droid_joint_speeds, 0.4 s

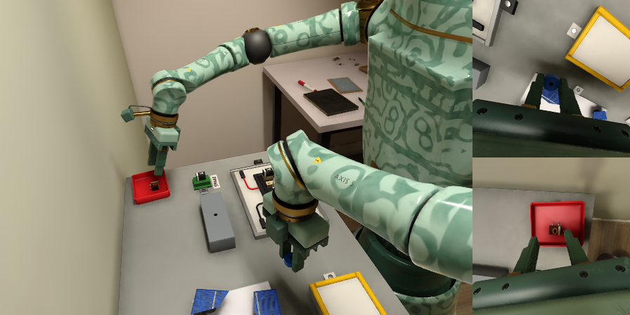R joints 87 23 -85 60 -128 77 -3, 684 -165 77, 33 12 -94, 35 -94 1, 42. L joints 102 48 -106 118 112 -91 118, 431 202 93, 0 0 -100, -36 93 0, 25. Torso joints 290. Base. Camera 562 556 576, -11 -81 -57, -98 17 -6

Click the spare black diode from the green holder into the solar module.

[0.22, 0.11, -0.31, 0.28, 0.42, 0.45, -1.67, 0.62, 0.00, 0.00, 0.00, 0.00, 0.00, 0.00, 0.00, 0.85, 0.000, 0.000, 0.000, 0.000]
